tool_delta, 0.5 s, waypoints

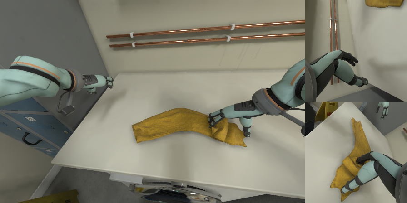R 216 304 180, 12 99 -7, -85 14 50, 80, tips 12 -7 104, 17 86 105, 3 86 105. L -225 226 342, -31 76 57, -84 7 -54, 52, tips 13 -7 105, 18 -72 106, 3 -71 105. Base. Head 15 24. Camera 330, -6 67 74, 100 8 0

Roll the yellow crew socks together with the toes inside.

R500475497496500500496t500503501i500497501m500499500 L500500500499501500501t500500500i500500500m500500500 B500500500 E499504
